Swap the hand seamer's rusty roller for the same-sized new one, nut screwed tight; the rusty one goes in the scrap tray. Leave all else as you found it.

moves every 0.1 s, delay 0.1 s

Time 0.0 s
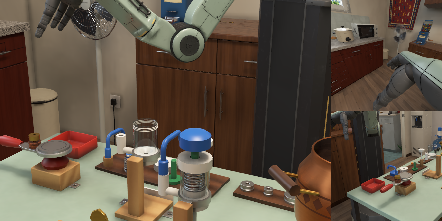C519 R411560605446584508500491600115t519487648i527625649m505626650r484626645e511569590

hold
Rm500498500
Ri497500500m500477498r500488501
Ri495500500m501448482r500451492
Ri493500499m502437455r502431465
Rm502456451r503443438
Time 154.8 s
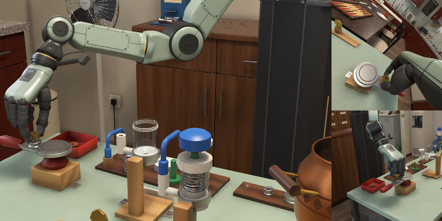C519 R418613529500600499445499416009t519537649i522577651m509552585r486549576e510567587

Rt500495500i499503500
Rt499495500i501503500
Rt493498499i506501499
Rt487502500i512497500
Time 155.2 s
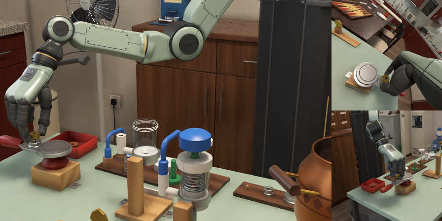C519 R418612529500600499445499416015t519532649i522581651m509552585r486549576e510567587

Rt484507500i515493500
Rt488509500i511491500
Rt497510500i504491499
Rt506512499i496489497
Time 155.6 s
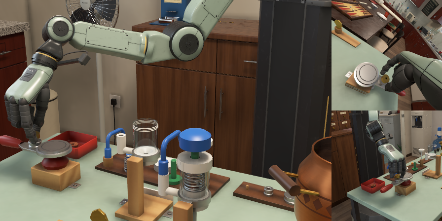C519 R418612529500600499445500416004t501539649i538573651m509552585r486549576e510567587

Rt511513498i493487496
Rt512507499i494490497
hold
Rt512507499i494491497
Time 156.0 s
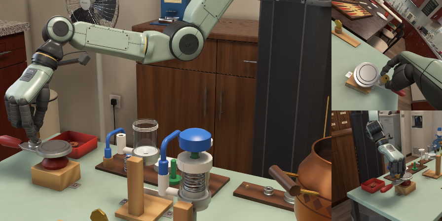C519 R418612529500600499445499416000t506543649i536570651m509552585r486549576e510567587

Rt512508498i493490496
Rt512509497i492490495
Rt513510496i493489495
Rt513511496i494488495
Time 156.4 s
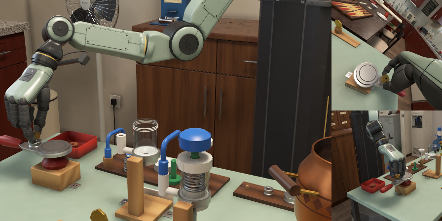C519 R418613529500600499445499416006t511539649i529575651m509552585r486549576e510567587

Rt512512496i495487496
hold
Rt503499500i497500500
Rt501496500i499503500
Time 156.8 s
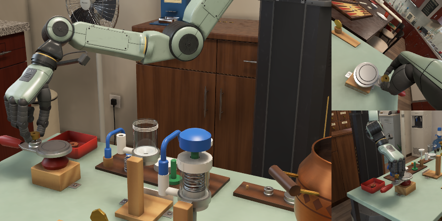C519 R418613529500600499445499416009t519536649i522577651m509552585r486549576e510567587

Rt500495500i499504500
Rt496497500i503502500
Rt490501500i510498500
Rt485506500i515494500
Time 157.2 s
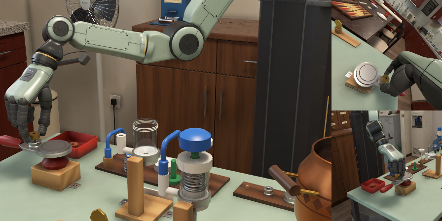C519 R418612529500600499445499416016t517532649i523581651m509552585r486549576e510567587

Rt485509500i514492500
Rt493509500i507492499
Rt503511499i499490498
Rt510513498i493487496
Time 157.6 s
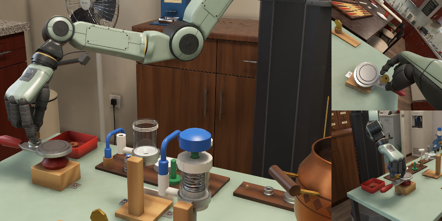C519 R418612529500600499445500416002t502541649i538572651m509552585r486549576e510567587

Rt510512498i492487496
Rt511507499i494490497
Rt512506499i495491497
Rt512507498i494490496
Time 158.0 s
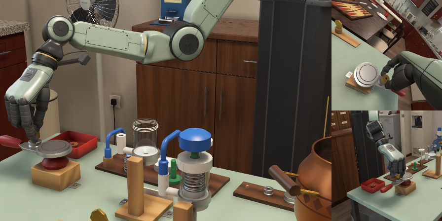C519 R418612529500600499445499416000t506543649i535571651m509552585r486549576e510567587

Rt512508498i493490496
Rt513509497i493490495
Rt513511496i493489495
Rt512512496i494487496
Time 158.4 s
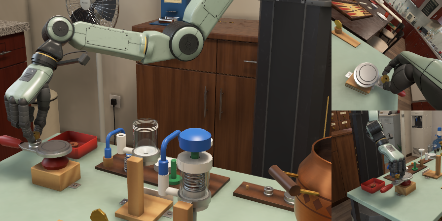C519 R418613529500600499445499416007t512538649i528575651m509552585r486549576e510567587

Rt511513496i496486496
hold
Rt501497500i499501500
Rt500495500i500504500
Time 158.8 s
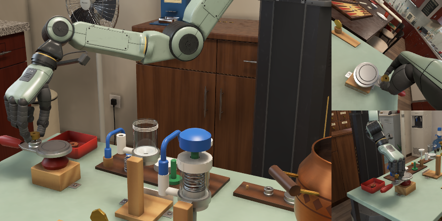C519 R418613529500600499445499416009t520536649i521577651m509552585r486549576e510567587

Rt498495500i502503500
Rt492498500i507500500
Rt486504500i513496500
Rt484508500i515492500
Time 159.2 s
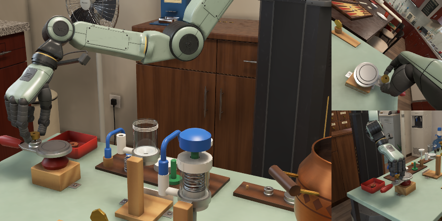C519 R418612529500600499445499416016t515532649i526580651m509552585r486549576e510567587

Rt489509499i510492499
Rt499510499i502491498
Rt507512499i495488497
Rt511513499i493487497
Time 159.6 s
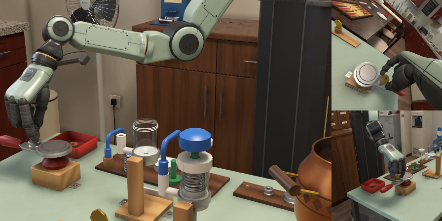C519 R418612529500600499445500416000t503543648i538570650m509552585r486549576e510567587

Rt511507500i494490498
Rt511507499i494491497
Rt512507498i494491496
Rt512508498i493490496
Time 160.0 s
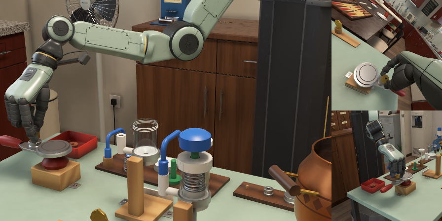C519 R418612529500600499445499416001t507542649i535571651m509552585r486549576e510567587

Rt513509497i493490495
Rt513510496i493489495
Rt513512496i494488495
Rt511513496i494487496
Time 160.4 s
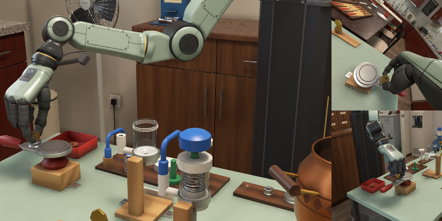C519 R418613529500600499445499416007t514538649i527576651m509552585r486549576e510567587

Rt509514496
Rt502498500i497500500
Rt501495500i500503500
Rt500495500i501503500
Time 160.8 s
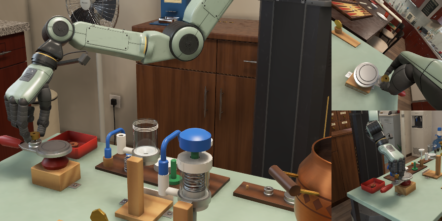C519 R418612529500600499445499416011t519535649i520579651m509552585r486549576e510567587

Rt495497500i505501500
Rt488502500i511498500
Rt484507500i515494500
Rt486509499i513492499
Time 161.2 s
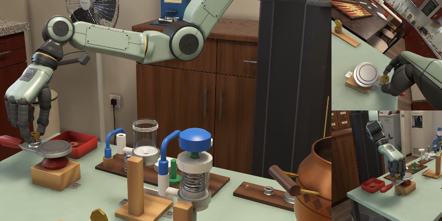C519 R418613529500600499445500416014t511533649i530579651m509552585r486549576e510567587

Rt495509499i505491499
Rt504511499i497489498
Rt510513499i493487497
Rt512508500
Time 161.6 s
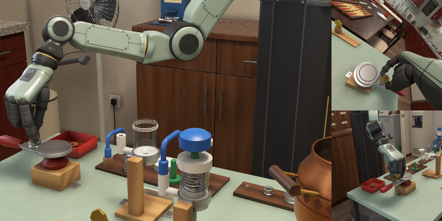C519 R418612529500600499445499416000t504544648i537570650m509552585r486549576e510567587

Ri494491497
Rt512507499
Rt512508498i494490496
Rt512508497i493490495
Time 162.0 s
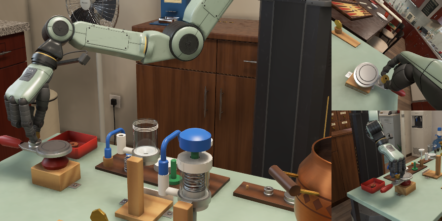C519 R418612529500600499445499416002t507541649i534572651m509552585r486549576e510567587

Rt513509496i492489495
Rt513510496i493488495
Rt512512496i494487496
Rt510513496i496486496
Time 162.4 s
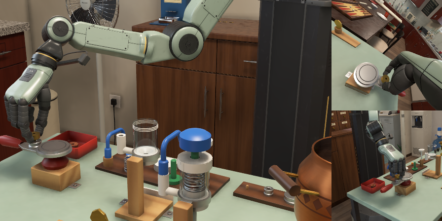C519 R418613529500600499445499416008t515537648i525576651m509552585r486549576e510567587

Rt504499500i497500500
Rt501497500i499502500
Rt500495500i500503500
Rt497497500i503502500
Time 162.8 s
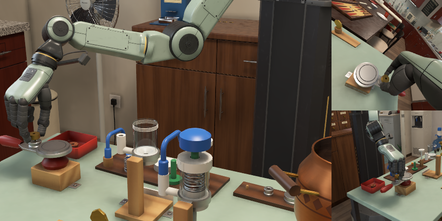C519 R418612529500600499445499416013t519534649i521580651m509552585r486549576e510567587

Rt491500500i509499500
Rt485505500i514495500
Rt485508500i514492499
Rt491509500i508492499
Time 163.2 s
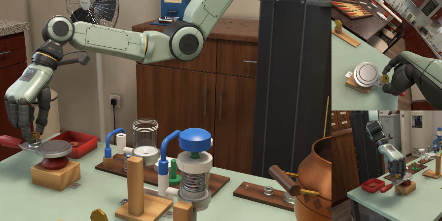C519 R418613529500600499445500416011t507534649i533578651m509552585r486549576e510567587

Rt501510499i500491498
Rt509513498i494488497
Rt511513498i493487496
Rt511507500i494490498
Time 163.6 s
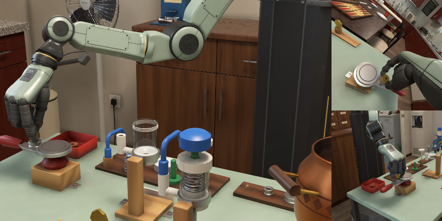C519 R418613529500600499445500416000t504544648i536570650m509552585r486549576e510567587

Rt512506499i495491497
Ri494490496
Rt512508498i493490496
Rt513509497i493490495
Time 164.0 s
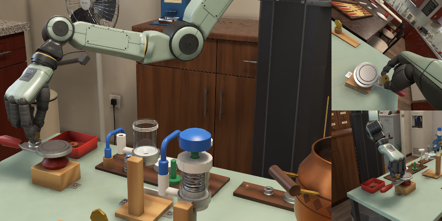C519 R418612529500600499445499416002t508541649i533572651m509552585r486549576e510567587

Rt513510496i493489495
Rt512512496i494488496
Rt511513496i495486496
Rt509514496i498486496
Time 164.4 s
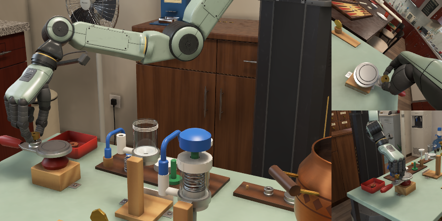C519 R418613529500600499445499416009t516537649i524577651m509552585r486549576e510567587

Rt502498500i498501500
Rt501495500i500503500
Rt499495500i501503500
Rt494498500i507501500
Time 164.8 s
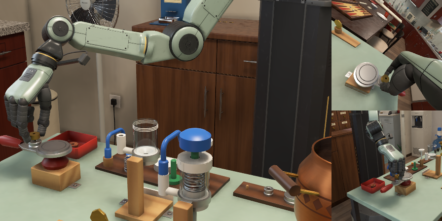C519 R418612529500600499445499416014t520533649i521580651m509552585r486549576e510567587

Rt487503500i512497500
Rt484507500i515493500
Rt488509499i511491499
Rt497510499i504491498
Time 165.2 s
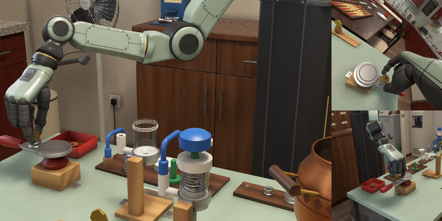C519 R418613529500600499445500416009t504536649i536576651m509552585r486549576e510567587

Rt506512499i496489497
Rt511513499i493487497
Rt511507500i493490498
Rt511507499
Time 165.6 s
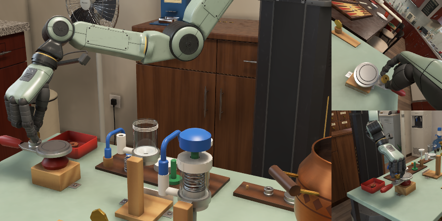C519 R418612529500600499445499416000t505544649i536570651m509552585r486549576e510567587

Rt512507498i494491496
Rt512508498i494490496
Rt512509497i493490495
Rt513510497i493489496
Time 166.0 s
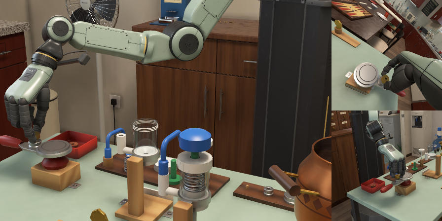C519 R418612529500600499445499416004t509540649i532573651m509552585r486549576e510567587

Rt513511496i494488495
Rt512513496i495487496
Ri497486496
Rt503499500i497500500
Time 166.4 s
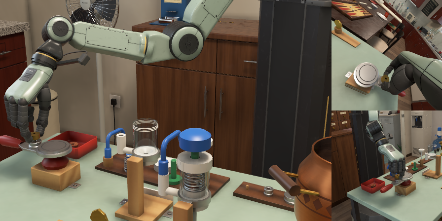C519 R418612529500600499445499416009t519536649i522577651m509552585r486549576e510567587

Rt501496499i499503499
Rt500495499i500503499
Rt496497500i503502500
Rt490500500i510498500
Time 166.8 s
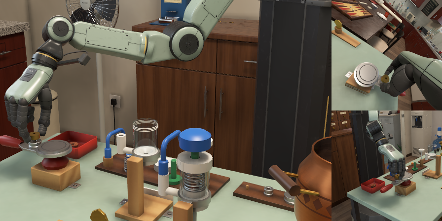C519 R418613529500600499445499416015t519532648i521581650m509552585r486549576e510567587

Rt485506500i515494500
Rt486509500i514491500
Rt493509500i507492500
Rt502511499i498490498
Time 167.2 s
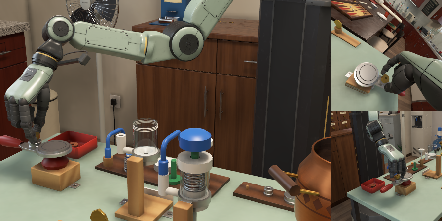C519 R418612529500600499445500416006t503538649i538574651m509552585r486549576e510567587

Rt509513499i493487497
Rt510512499i493487496
Rt511507500i494490497
Rt512507499i494491496
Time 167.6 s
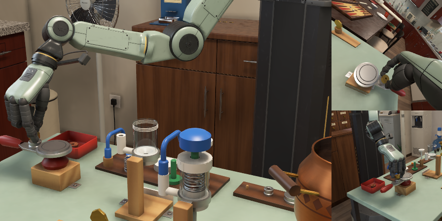C519 R418612529500600499445499416000t505544649i536570651m509552585r486549576e510567587

Rt512507498i493491496
Rt513508497i493490495
Rt513509497i493489496
Rt513511497i494488496
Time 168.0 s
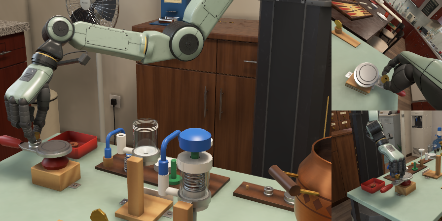C519 R418613529500600499445499416005t510539649i530574651m509552585r486549576e510567587

Rt512512496i494487496
Rt511513496
Ri498486496
Rt502498499i498502499
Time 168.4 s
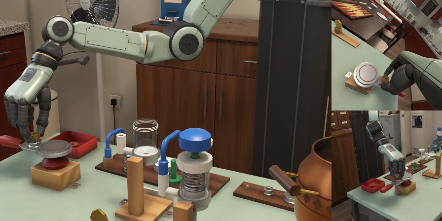C519 R418613529500600499445499416009t519536649i522577651m509552585r486549576e510567587

Rt500495499i499504499
Rt498496500i502503500
Rt492498500i507500500
Rt486503500i513496500
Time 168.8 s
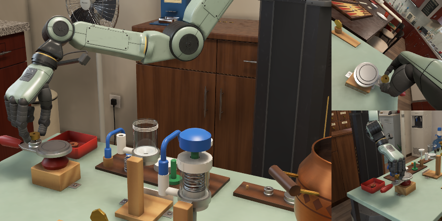C519 R418612529500600499445499416016t518532648i522581651m509552585r486549576e510567587

Rt484508500i515492500
Rt490509500i510492500
Rt499510500i502491499
Rt508512499i495488497
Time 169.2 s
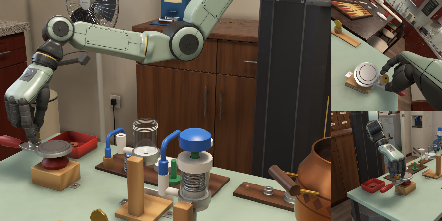C519 R418612529500600499445500416004t502539649i539573651m509552585r486549576e510567587

Rt511513498i493486496
Rt511507499i494490497
Rt511507499i494490497
Rt511507499i493491496
